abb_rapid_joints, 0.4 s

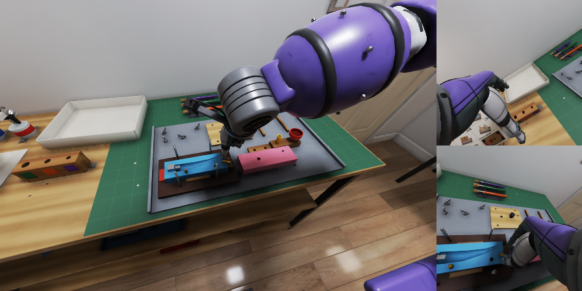R joints 142 41 -115 134 68 -81 131, 436 -105 101, -5 21 -98, 83 -53 -16, 10, tips 15 29 124, 15 65 126, 6 44 75, -10 40 66. L joints 142 76 -74 106 87 -92 30, 477 353 327, 0 0 -100, -100 0 0, 96, tips 15 12 123, 21 -106 124, 4 -106 125, -13 -107 122. Torso joints 387. Base. Head -14 48. Camera 177 -19 425, 65 -16 -74, -24 -97 0
T_ROB_R: MoveAbsJ [142.1,40.6,-115.1,133.7,67.8,-81.5,131.3], vmax, fine, tool0;
T_ROB_R: g_MoveTo 9.7;
T_ROB_R: Set_thumb [14.9,29.4,123.8];
T_ROB_R: Set_index [15.1,64.6,125.6];
T_ROB_R: Set_middle [6.4,43.7,74.7];
T_ROB_R: Set_ring [-10.0,40.1,66.0];
T_ROB_L: MoveAbsJ [141.7,75.5,-74.2,106.3,86.9,-92.3,30.3], vmax, fine, tool0;
T_ROB_L: g_MoveTo 96.0;
T_ROB_L: Set_thumb [15.1,12.0,123.1];
T_ROB_L: Set_index [21.1,-105.7,124.2];
T_ROB_L: Set_middle [4.0,-106.2,125.3];
T_ROB_L: Set_ring [-12.5,-106.9,121.5];
Set_torso [387.4];
Set_base [0.0,0.0,0.0];
Set_head [-14.0,48.0];

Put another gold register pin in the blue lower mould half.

T_ROB_R: MoveAbsJ [131.3,70.4,-117.5,139.3,48.2,-47.7,131.8], vmax, fine, tool0;
T_ROB_R: g_MoveTo 9.5;
T_ROB_R: Set_thumb [14.6,29.2,123.9];
T_ROB_R: Set_index [14.9,64.5,125.6];
T_ROB_R: Set_middle [6.4,43.7,74.0];
T_ROB_R: Set_ring [-10.0,40.0,65.9];
T_ROB_L: MoveAbsJ [141.5,75.4,-73.8,106.0,86.8,-92.5,30.1], vmax, fine, tool0;
Set_torso [386.1];
